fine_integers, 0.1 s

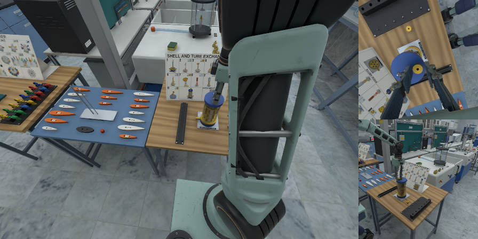R 475 23 244, 0 0 -100, -99 13 0, 35. Base. Camera -7 144 704, 58 7 -81, 12 -99 0
47470,2308,24383,20667,-23646,47,3457,0,0,0

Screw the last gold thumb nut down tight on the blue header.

47482,2208,25283,20872,-23465,47,3455,4,3,0
